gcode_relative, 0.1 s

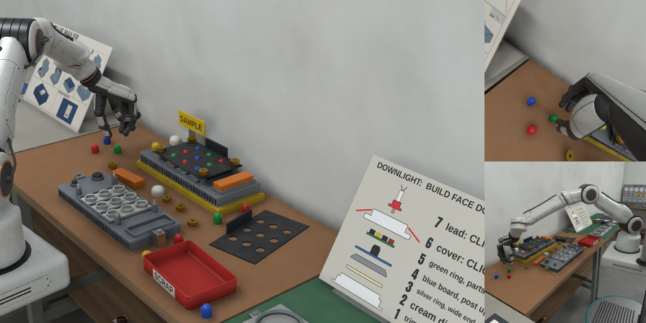R 701 467 77, -1 -1 -100, 99 -12 -1, 30, tips 21 41 177, 33 92 178, 9 92 178, -14 57 94, -31 56 85. Base. Camera -459 -1275 909, 64 65 -41, 72 -69 1

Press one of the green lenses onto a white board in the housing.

G91 G1 X0.8 Y1.0 Z-4.0 A0.0 B0.0 C0.0 S30.4
